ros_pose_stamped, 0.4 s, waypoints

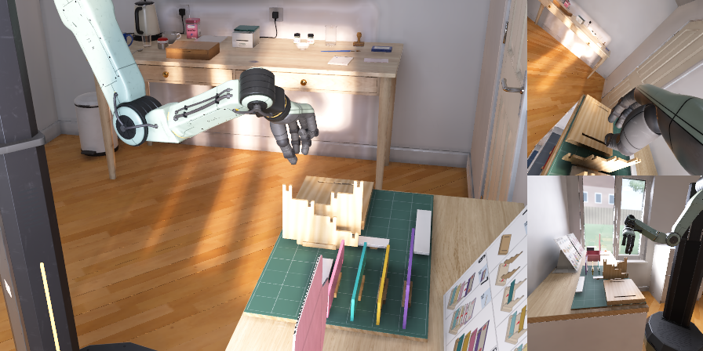R 433 -381 217, 25 -2 -97, 86 46 21, 22, tips 20 35 148, 31 77 150, 8 77 150, -13 48 80. Base. Camera -421 -1463 793, 52 74 -42, 81 -58 -2
pose: {position: {x: 0.4328, y: -0.3811, z: 0.2170}, orientation: {x: 0.516, y: 0.847, z: 0.055, w: 0.113}}
gripper: {position: 0.0222}
thumb: {thumb_x: 0.0195, thumb_y: 0.0355, thumb_z: 0.1485}
index: {index_x: 0.0306, index_y: 0.0766, index_z: 0.1499}
middle: {middle_x: 0.0079, middle_y: 0.0770, middle_z: 0.1498}
ring: {ring_x: -0.0131, ring_y: 0.0482, ring_z: 0.0800}
base: {forward: 0.0000, left: 0.0000, turn_left: 0.000}

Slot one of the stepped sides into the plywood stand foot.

pose: {position: {x: 0.4278, y: -0.4691, z: 0.1460}, orientation: {x: 0.421, y: 0.904, z: -0.019, w: 0.075}}
gripper: {position: 0.0226}
thumb: {thumb_x: 0.0197, thumb_y: 0.0351, thumb_z: 0.1488}
index: {index_x: 0.0306, index_y: 0.0769, index_z: 0.1500}
middle: {middle_x: 0.0084, middle_y: 0.0768, middle_z: 0.1498}
ring: {ring_x: -0.0131, ring_y: 0.0482, ring_z: 0.0801}
